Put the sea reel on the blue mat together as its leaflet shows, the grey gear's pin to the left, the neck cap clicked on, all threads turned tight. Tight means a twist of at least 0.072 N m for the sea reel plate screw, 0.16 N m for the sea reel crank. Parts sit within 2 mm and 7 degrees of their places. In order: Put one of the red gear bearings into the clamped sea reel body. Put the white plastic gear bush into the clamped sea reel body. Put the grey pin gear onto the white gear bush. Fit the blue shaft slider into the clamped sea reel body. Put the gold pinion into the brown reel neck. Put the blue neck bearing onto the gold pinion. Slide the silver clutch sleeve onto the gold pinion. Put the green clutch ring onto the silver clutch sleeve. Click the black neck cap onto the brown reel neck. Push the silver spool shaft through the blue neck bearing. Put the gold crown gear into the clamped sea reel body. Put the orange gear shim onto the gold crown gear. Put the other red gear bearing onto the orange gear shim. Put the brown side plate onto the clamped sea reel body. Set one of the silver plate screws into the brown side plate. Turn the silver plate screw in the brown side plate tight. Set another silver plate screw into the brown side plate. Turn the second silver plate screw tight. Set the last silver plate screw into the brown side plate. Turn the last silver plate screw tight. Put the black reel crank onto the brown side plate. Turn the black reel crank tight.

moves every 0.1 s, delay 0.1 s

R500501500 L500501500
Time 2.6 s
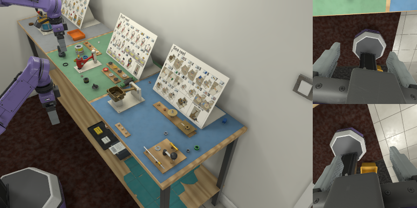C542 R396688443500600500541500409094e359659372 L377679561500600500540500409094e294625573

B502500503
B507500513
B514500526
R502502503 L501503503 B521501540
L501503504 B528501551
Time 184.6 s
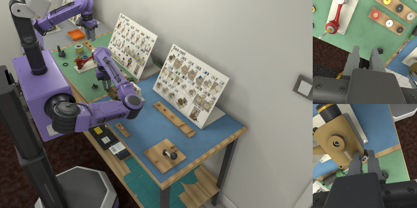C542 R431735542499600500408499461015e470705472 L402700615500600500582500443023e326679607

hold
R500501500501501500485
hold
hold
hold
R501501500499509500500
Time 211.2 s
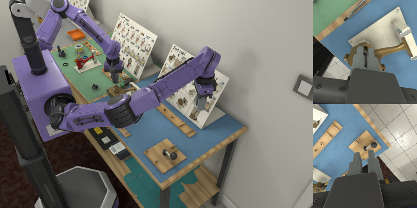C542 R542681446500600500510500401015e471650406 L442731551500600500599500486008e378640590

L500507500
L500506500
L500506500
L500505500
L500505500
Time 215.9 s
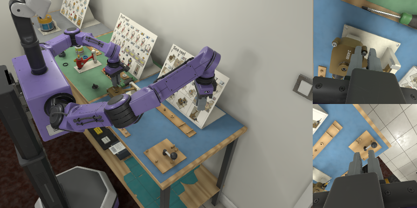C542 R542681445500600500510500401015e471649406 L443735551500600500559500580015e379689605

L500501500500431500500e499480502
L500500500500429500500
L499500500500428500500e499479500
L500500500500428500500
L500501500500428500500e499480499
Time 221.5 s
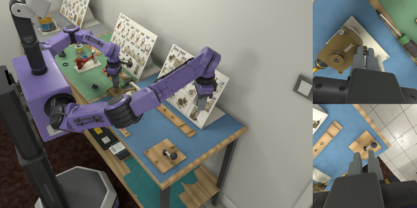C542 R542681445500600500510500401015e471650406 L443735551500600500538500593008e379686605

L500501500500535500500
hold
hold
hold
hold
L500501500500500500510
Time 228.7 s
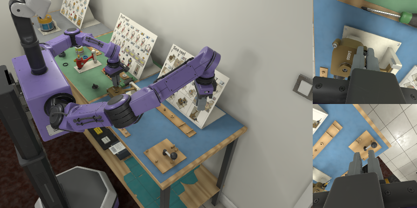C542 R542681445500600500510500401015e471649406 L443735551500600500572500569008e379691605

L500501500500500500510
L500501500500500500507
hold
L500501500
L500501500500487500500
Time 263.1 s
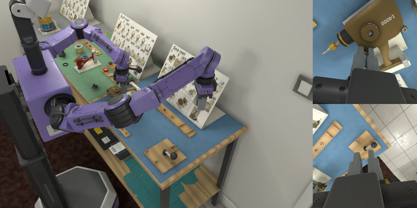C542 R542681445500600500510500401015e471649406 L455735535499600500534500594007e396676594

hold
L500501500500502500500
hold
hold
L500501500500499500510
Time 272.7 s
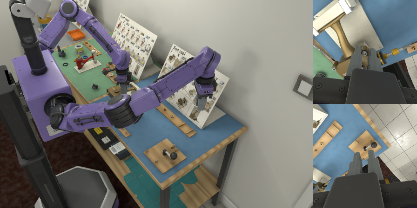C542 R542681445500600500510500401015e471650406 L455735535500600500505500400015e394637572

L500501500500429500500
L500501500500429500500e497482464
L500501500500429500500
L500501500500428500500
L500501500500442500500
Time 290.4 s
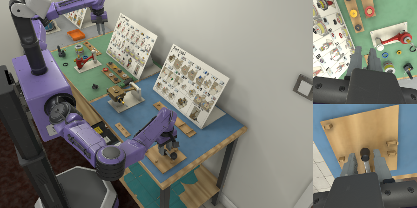C542 R509753447500600500580500561034e462681379 L415700634500600500402500481015e337663607

R500510500
R500507500
R500505500
hold
hold
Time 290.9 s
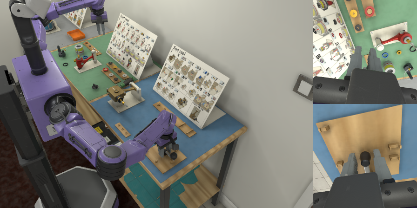C542 R509756447500600500579500561034e462682380 L415700634500600500402500481015e337663607

hold
R500501500500500500466
hold
hold
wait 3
R500490501
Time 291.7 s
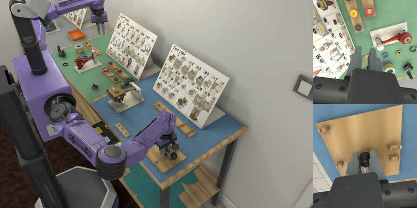C542 R509756447500600500579500561021e462682380 L415700634500600500402500481015e337663607

R497479503
R489469515
R479467529e508493508
R470469542
R465475550
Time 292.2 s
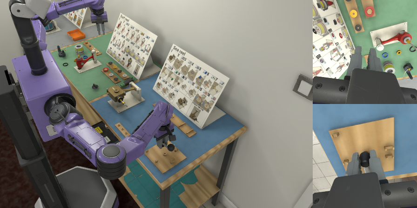C542 R503744456500600500580499561021e464679381 L415700633500600500402500481015e337663607

R462480554
R460483555
R460484555
R460484556e522475545
R460485556e520475550
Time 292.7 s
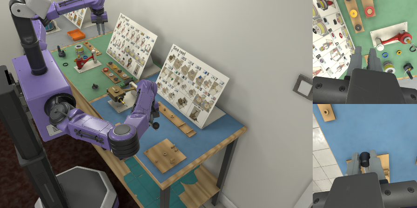C542 R487736477500600500580500561021e472671393 L415700634500600500402500481015e337663607

R459485556e516474554
R460485556e512473557
R460484556e507475559
R460484556e503478560
R460484556
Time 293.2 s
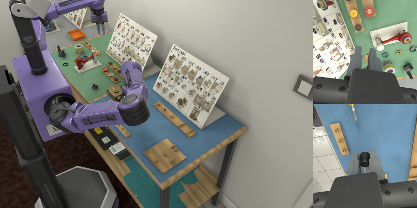C542 R469729502500600500579500561021e479659418 L415700634500600500402500481015e337662607

R460485557
R460486557e488482562
R460490556e485488561
R462496553e483494557
R470507541e486500545
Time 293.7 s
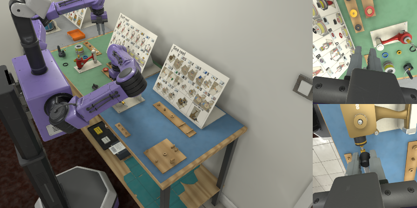C542 R451723527500600499579500561021e476651446 L415700634500600500402500481015e337662607

R481515527
R491515513
hold
hold
hold
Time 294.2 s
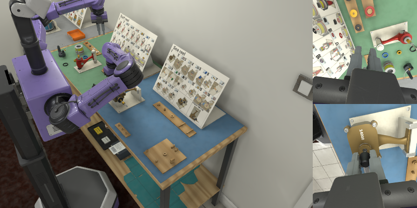C542 R444727537500600500580500561021e472652460 L415700634500600500402500481015e337662607

hold
R500505500499500500500
R501510499499501500500
R501511499
R500509500499501499500
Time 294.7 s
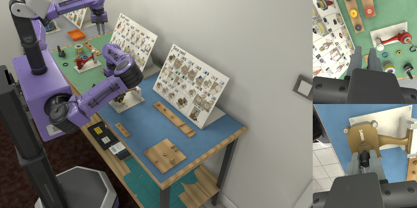C542 R445729537500600500580500560021e472653460 L415700634500600500402500481015e337663607

R500507500
R500505500
R500504500
R500503500
R500503499
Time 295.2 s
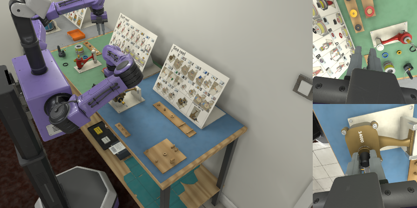C542 R445731537501600499580500560021e472653461 L415700634501600500402500481015e337663607

R500503499
R500504500
R500504500
hold
hold
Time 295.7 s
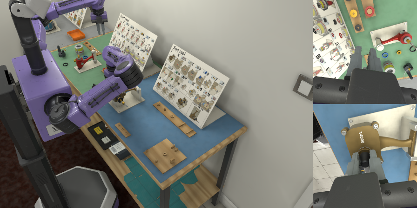C542 R444732536501600499580500560021e472654462 L415700634501600500402500481015e337662607

R500502500500524500500e496492499
R500502500500548500500
R500502500500566500500e483474502
R500502500500568500500
R500502500500569500500e479473504
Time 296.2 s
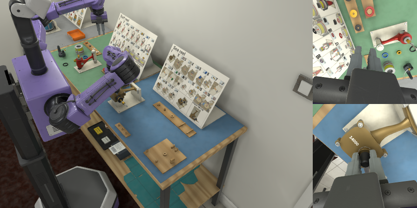C542 R444732536500600499600500506021e469649462 L415700634501600500402500481015e337663607

R500502500500569500500
R499502500500569500500
R499502500500569500500e472475506
R499502500500569500500
R499502500500569501500
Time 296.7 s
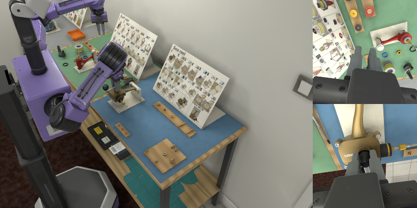C542 R445732536499600500543500410021e455635465 L415700634500600500402500481015e337662607

R499502500500568500500e466480507
R499502500500564500500
R499502501500544500500
R499502500500522500500
hold
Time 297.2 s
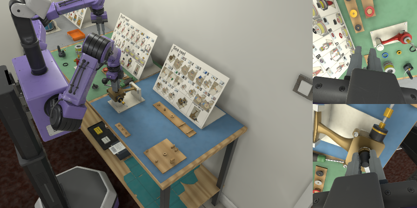C542 R445732536499600500464500407020e444629468 L415700634500600500402500481015e337663607

hold
hold
R500501500500500500500
hold
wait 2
R500501500500499500514
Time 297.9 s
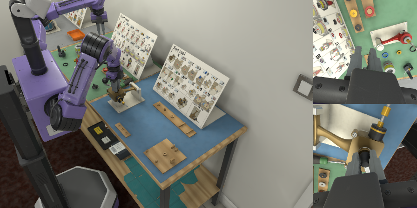C542 R445732536499600500461500408020e443628468 L415700634501600500402500481015e337663607

hold
hold
R500496500
R499489500500499500500
R499481500
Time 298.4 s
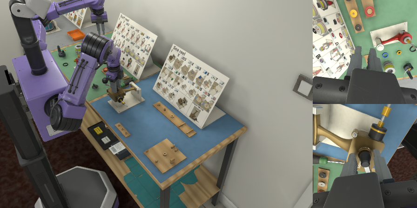C542 R445731537499600500462500408034e443628468 L415700634500600500402500481015e337663607

R498477499500498500475
R490481493500481500500
R477488486500459500480e512496481
R467495480500441499500e519500480
R464497478500435499500e522504481
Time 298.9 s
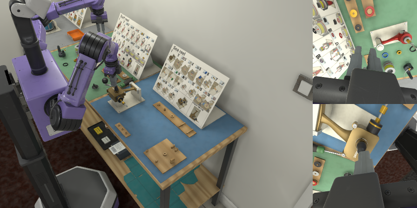C542 R441723535499600500482500402000e443625463 L415700634501600500402500481015e337663607

R468498481500443499500e519505485
R475499487500455500500
R481500512500473500500
R485501542
R499501564499497500500e491522549
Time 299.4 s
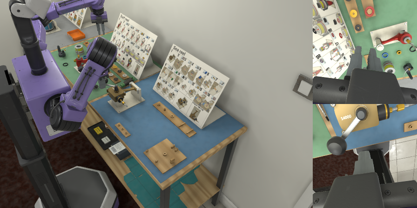C542 R427722530500600501560500420000e449629462 L415699633500600500402500481015e337663607

R517502569e497530547
R542502557e508531532
R561502539e515528518
R572501513
R574501490
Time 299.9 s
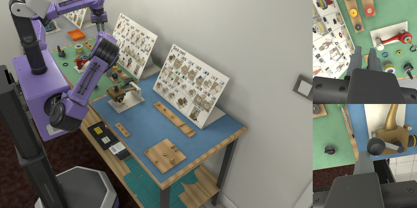C542 R438722554500600499561499421000e451640476 L415700634501600500402501481015e337663607

R564501465
R550501447e529489448
R525501433e522482438
R503501427e513479435
R475501432e499476443
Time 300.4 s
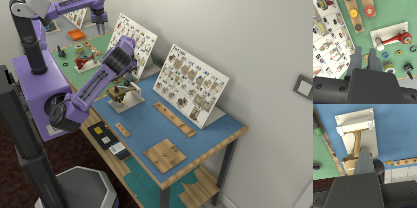C542 R463722540500600500561500421000e463639460 L415700634501600500402500481015e337663607

R454501443e489475457
R436501465e481477481
R428501487
R429501514
R437502535e471493547
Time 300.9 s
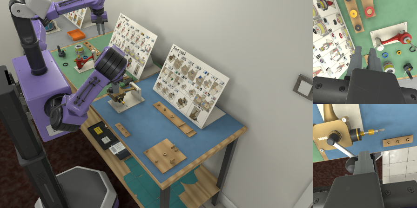C542 R444722518501600501561500421000e458629445 L415699633500600500402500481015e337663607

R455502555e476506557
R474502568e482517558
R501501571e490525553
R524501568501500501500e499530544
R548502552e509529528
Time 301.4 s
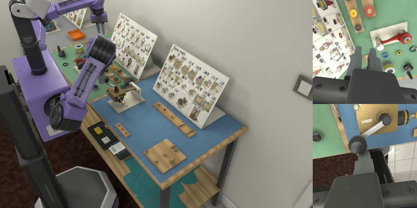C542 R428722544501600499561499421000e448635472 L415700634501600500402501481015e337663607

R563502535e517527514
R571502508
R571501486
R552501479
R527501486
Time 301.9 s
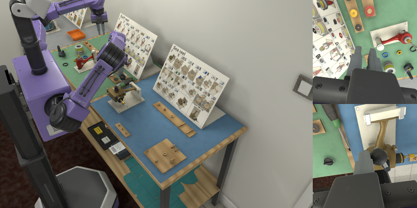C542 R455722552500600500561500421000e458642471 L415700634501600500402500481015e337663607

hold
hold
L499502501
hold
hold
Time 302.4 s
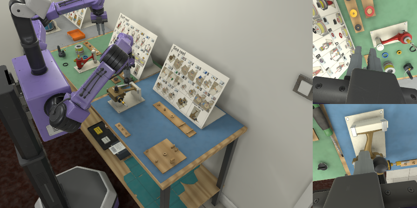C542 R459722550500600500561500421000e459642470 L415700634501600500402501481015e337663607

hold
R500501499
hold
hold
hold
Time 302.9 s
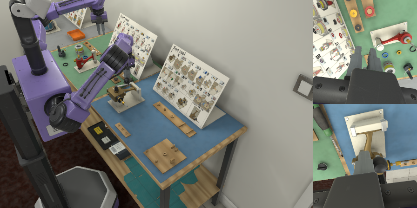C542 R459722550500600500561500421000e459642470 L415700634501600500402500481015e337663607

R510501475e510493477
R517501450e517486454
R510501430e517479437
R491500426e507477438
R465500436e495475450
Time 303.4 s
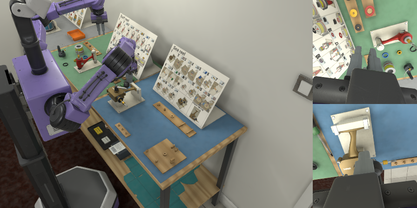C542 R463722533500600501561500421000e464636452 L415700634500600500402500481015e337663607

R445501452e485476466
R431501476e478478493
R427502499e474482516
R433501524e472489539
R444502545e473499553
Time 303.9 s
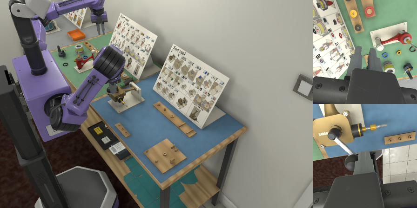C542 R441722518501600501561500421000e457628446 L415700634500600500402500481015e337663607

R465501562e478511559
R485502571e484521557
R513501570e494528548
R535501563e503531538
R557501545e514528522
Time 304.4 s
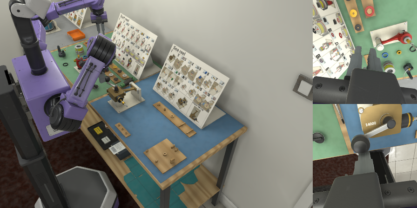C542 R427722544500600499561499421000e448633470 L414700634501600500402501481015e337663607

R569502524e521523506
R573502497e527512486
R568502473e530502469
R553501450e529490452
R534501436e523483442
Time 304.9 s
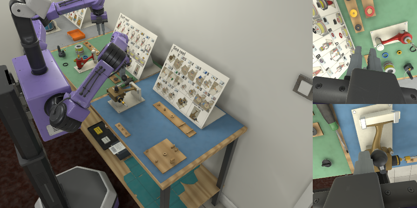C542 R455722552500600500561500421000e457642472 L415700634501600500402500481015e337663607

R507500429e513478438
R484501430e502476441
R458501442e491476455
R441501458e483477473
R430501482e476479500
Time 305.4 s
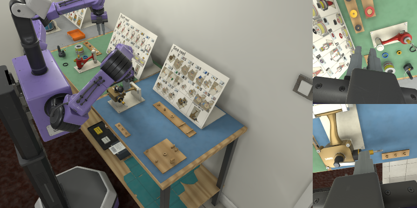C542 R455722521500600501561501421000e461631444 L415700633500600500402500481015e337663607

R428501505e473483523
R435501531e472491544
R448501550e474501555
R470502565e479513559
R492502572e486523556
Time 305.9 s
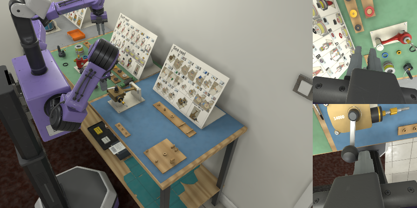C542 R429722526501600500561499421000e451627457 L415700634500600500402500481015e337663607

R520502569e497530546
R541501559e506531534
R561501539e516527517
R570501517e523521501
R572502490e529510481
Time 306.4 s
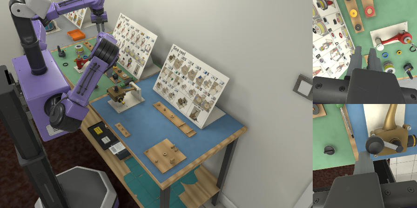C542 R438722554500600499561499421000e450639476 L415700634501600500402501481015e337663607

R565502467e530499465
R545501447e526487450
R525501438e518481445
R508501453e510485459
R501501476
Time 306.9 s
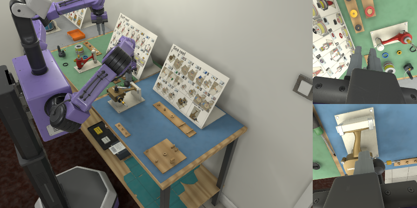C542 R463722537500600501561501421000e463637456 L415700634500600500402500481015e337663607

hold
hold
hold
hold
hold
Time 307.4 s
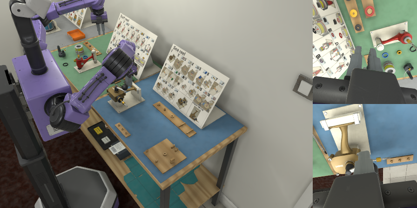C542 R463723534500600500561500421000e463637455 L415700634500600500402500481015e337663607

R499501498
R499501497
R498501495
R497501493
R497501492
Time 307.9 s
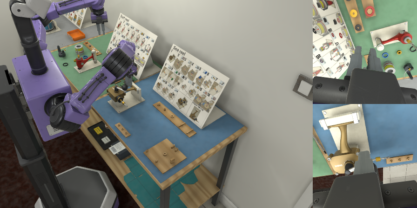C542 R463722533500600500561500421000e463636454 L415700634500600500402500481015e337663607

R497501492
R497501493
R496501493
R495501493
R495501492
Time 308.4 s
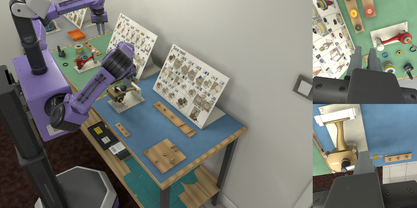C542 R462722530500600500561500421000e463635452 L415700634500600500402500481015e337663607

R495501492
R495501493
R494501493
R494501493
R499501500500500500500
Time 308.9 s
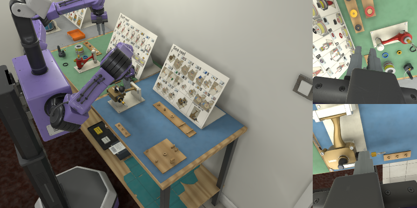C542 R460722528501600501561500420000e463634450 L415700634500600500402500481015e337663607

R498501500
hold
hold
hold
hold
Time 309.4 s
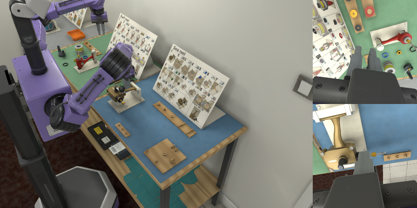C542 R461722528501600501560500420000e462634451 L415700634500600500402500481015e337663607

R504492504499499501510
R509483506499499501521
R513473500
R512471488500500500527
R505471469e497488463
